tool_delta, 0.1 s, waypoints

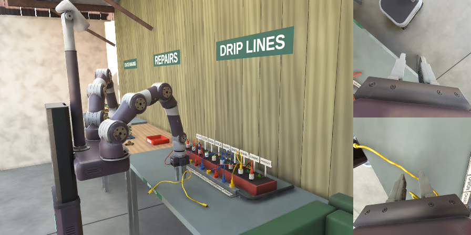R 1 566 1363, 0 100 0, 90 0 43, 32. L -441 448 1743, -1 98 -21, -85 10 52, 32. Base. Camera 636, -1 17 99, 100 4 0

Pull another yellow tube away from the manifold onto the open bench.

R500500494500500500500 L499500500500500500500 B499500500
